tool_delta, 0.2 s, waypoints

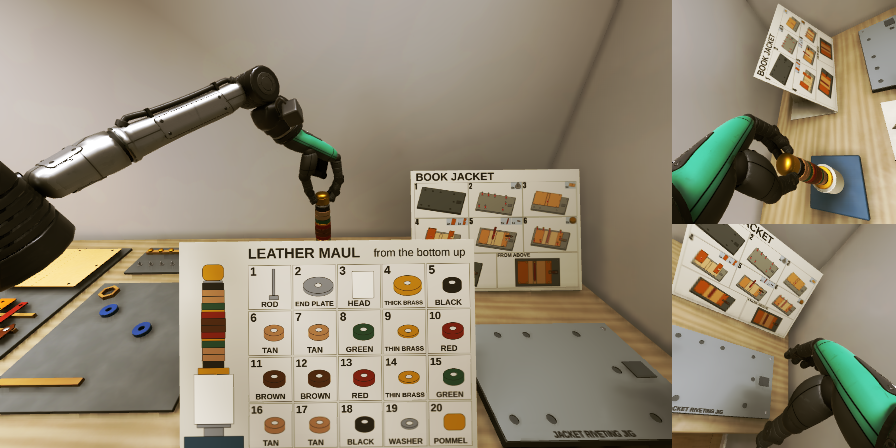R 446 215 191, 0 100 0, 33 0 95, 96, tips 15 -12 123, 21 106 124, 4 106 125, -13 107 122, -28 104 102. L -31 208 489, -1 100 0, -86 -1 -52, 22, tips 16 -29 124, 23 -65 126, 6 -66 125, -10 -41 56, -22 -41 51. Base. Camera 466, 0 49 87, 100 1 0

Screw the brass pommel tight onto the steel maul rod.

R499501500 L501499501501500534485t500484495i499510497m500507498r500498499l500499499 B500500500
